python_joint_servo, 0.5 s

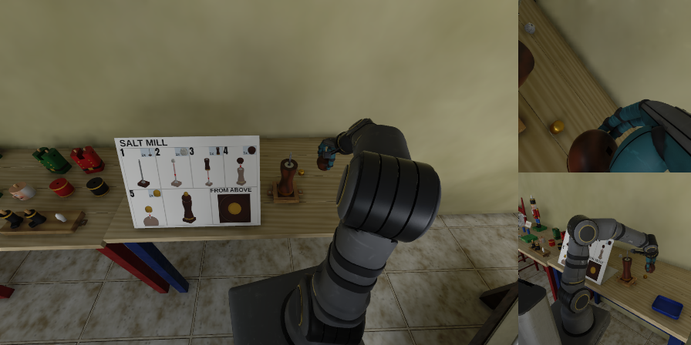R joints 18 8 -18 111 38 34 -58, 462 -198 943, 0 0 -100, 100 -7 0, 49, tips 13 8 104, 20 70 105, 5 70 105. Torso joints 475. Base. Camera 16 140 1446, 65 -16 -74, -23 -97 0
arm.servo_j([0.306, 0.144, -0.317, 1.935, 0.670, 0.596, -1.006])
arm.gripper.move(0.049)
arm.move_thumb(0.013, 0.008, 0.104)
arm.move_index(0.020, 0.070, 0.105)
arm.move_middle(0.005, 0.070, 0.105)
torso.move(0.475)
base.move(0.000, 0.000, 0.000)

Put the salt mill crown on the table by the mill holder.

arm.servo_j([0.480, 0.367, -0.156, 2.027, 1.161, 0.402, -1.553])
arm.gripper.move(0.035)
arm.move_thumb(0.014, 0.028, 0.102)
arm.move_index(0.019, 0.060, 0.105)
arm.move_middle(0.005, 0.060, 0.103)
